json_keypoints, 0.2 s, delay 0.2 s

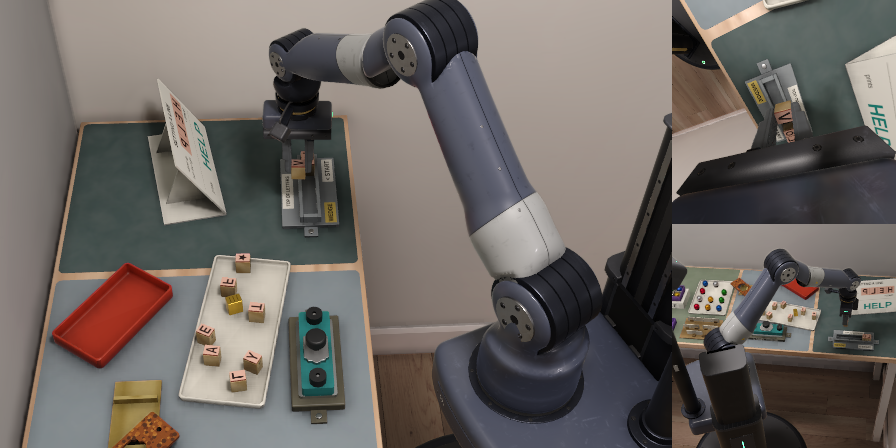R 193 -519 111, 0 1 -100, 91 -42 0, 23. Base. Camera 670 630 1252, -30 -63 -72, -91 42 2
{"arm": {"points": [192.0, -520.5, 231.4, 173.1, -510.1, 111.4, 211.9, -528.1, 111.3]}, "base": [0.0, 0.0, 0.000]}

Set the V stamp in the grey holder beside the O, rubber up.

{"arm": {"points": [152.0, -572.9, 199.1, 137.1, -565.7, 79.1, 167.8, -577.7, 79.1]}, "base": [0.0, 0.1, 0.000]}
